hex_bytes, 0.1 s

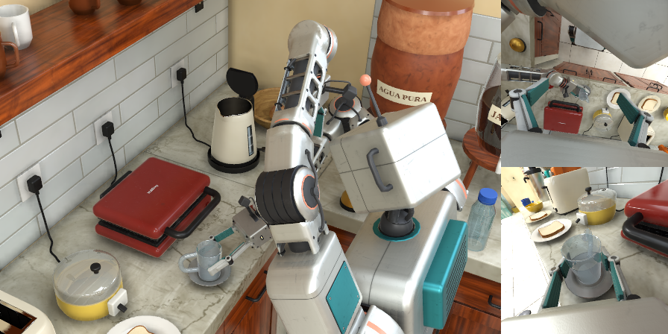R -89 1203 1245, -79 38 -48, -52 0 86, 64. L 135 801 1178, 0 100 0, -46 0 -89, 144. Camera 1262, 1 58 81, 100 -2 0

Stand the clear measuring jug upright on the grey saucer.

800800800800800800A37800800800800800800000
